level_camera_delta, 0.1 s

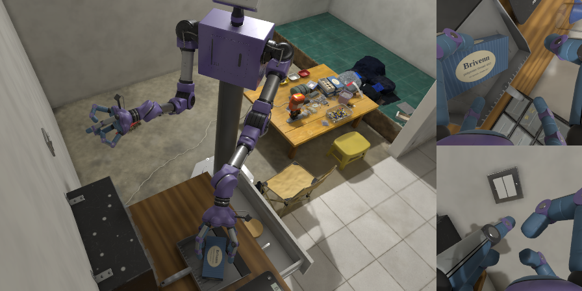R -484 993 925, -79 -10 -60, -37 86 34, 14, tips 0 0 179, 34 0 132, 0 34 132, -34 0 132. L 52 1192 502, -9 70 -71, 66 -49 -57, 139, tips 0 80 179, 80 0 179, 0 -79 179, -79 0 179. Camera 1443, 4 75 66, 100 -5 0

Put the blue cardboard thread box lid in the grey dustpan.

R500500500500500500501t500499500m500499500r500500500 L503459509507502501501t500500500i500500500m501499500r500500500
